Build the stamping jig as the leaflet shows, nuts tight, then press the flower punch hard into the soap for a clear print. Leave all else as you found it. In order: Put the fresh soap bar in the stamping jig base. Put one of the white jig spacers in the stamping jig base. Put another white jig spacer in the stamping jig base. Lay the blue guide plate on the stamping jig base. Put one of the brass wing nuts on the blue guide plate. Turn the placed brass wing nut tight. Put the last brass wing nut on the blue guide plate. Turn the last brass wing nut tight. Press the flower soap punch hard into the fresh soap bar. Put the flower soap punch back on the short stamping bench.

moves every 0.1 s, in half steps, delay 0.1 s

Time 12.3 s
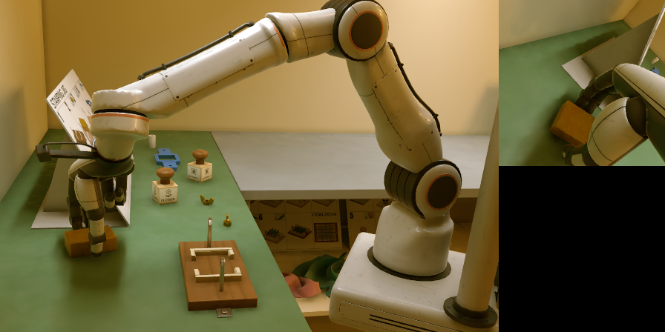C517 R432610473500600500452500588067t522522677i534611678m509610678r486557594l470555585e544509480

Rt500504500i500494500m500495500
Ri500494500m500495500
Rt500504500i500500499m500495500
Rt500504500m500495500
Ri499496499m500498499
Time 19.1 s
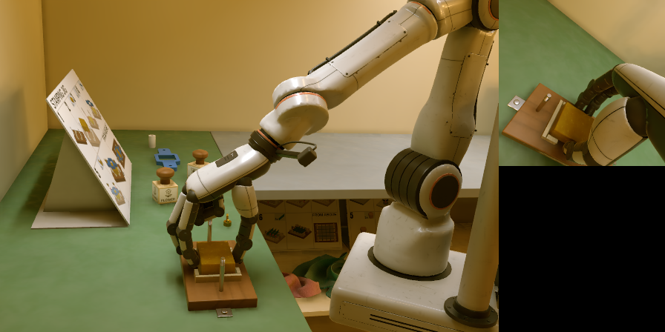C517 R491605453499600498402499482055t522526677i534602678m509603678r486561579l469560572e606494505

Rt500498500i500502500m500503500
Rt500493500i500509500m500508500r500499502l500499502
Rt500489500i500513500m500512500r500497509l501497507
Rt500492500r500498506l501498505
Rt500497500r500496506l501498508
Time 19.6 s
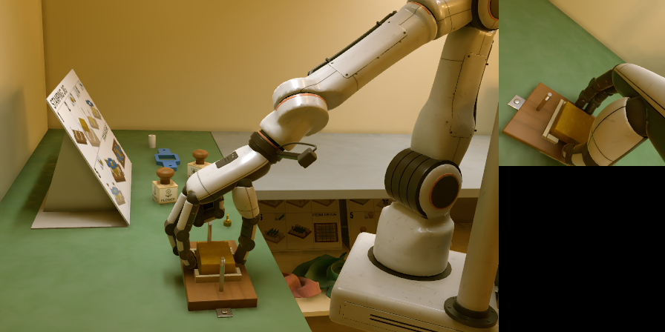C517 R491605453499600498402499482071t522519677i534611678m509611678r486560582l469558575e606494505

Rr500497505l501499506
hold
Rr500500503
Rr500501502l500500502
Rr500501502
Rr500501502
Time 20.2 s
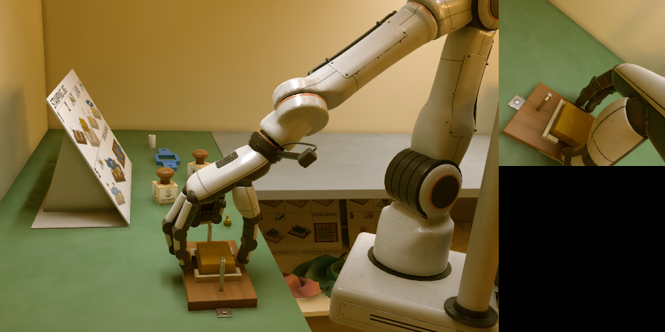C517 R491605453499600498402499482079t521516677i534617678m509617678r486557592l469556585e606494505

hold
R500486503t500505500i500495500m500495500r500500501
R498462504t500511500i500489500m500489500
R491438511498502501500t500512500i500488500m500488500
R484428526500502503500t500511500i500488500m500487500
R473428546500502503500t500510500i500488500m500488500
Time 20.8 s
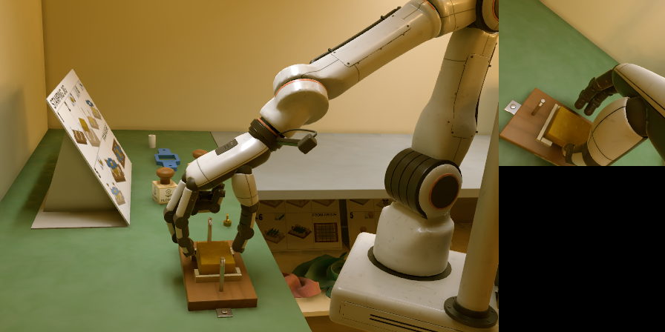C517 R490598454499600498402498482060t522525677i534607678m509607678r486557594l469556585e610494506

R466434566501504504500t500509500i500494500m500494500
R464450581501504504500t500503500i500495500m500496500
R464466594501504504500t500504500
R463480600501504504500t500504499i500496499m500496499l501500499
R464492601501504504500t500502500i500499500m500499500l501500500
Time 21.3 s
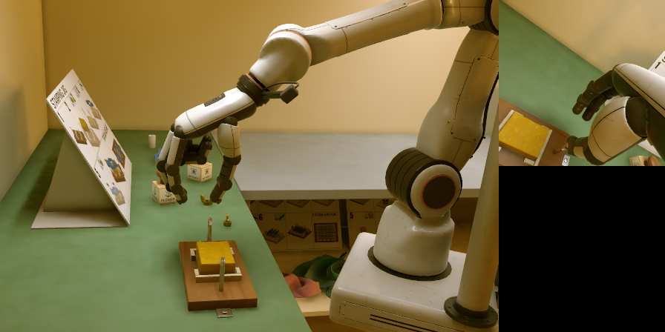C517 R481583472495600497401494485039t522535677i534596678m509596678r486557594l469556585e615495502

R465496603502504506500
R466502605502504506500i500501500
R468504603502504506500m500501500
R468506603503504505500
R469506605503504505500
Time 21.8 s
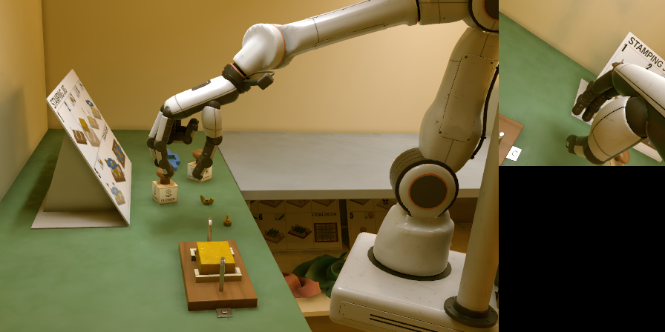C517 R471581499490599496401490488036t522537677i534595678m509595678r486557594l470556585e608494496

R469506602502504506500
R468506601502504506500
R468506601502504506500
R466504602502504506500
R467502599502504506500
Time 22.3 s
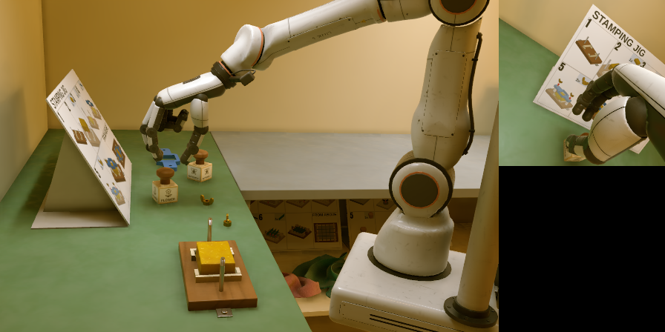C517 R461583528485599496402485491037t522537677i534595678m509595678r486557594l470556585e592492498

R468500601503506505500
R467498599502506506500
R466496597502504506500
R464494599502504506500
R463492597502504506500
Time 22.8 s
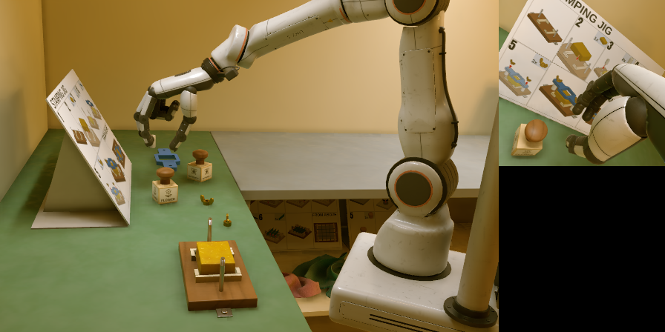C517 R451583555481598497402481494037t522537677i534595678m509595678r486557594l470556585e577494509

R461490598502504506500
R460488596502504506500
R459488595502504506500
R457488592502504506500
R453486589501506509500
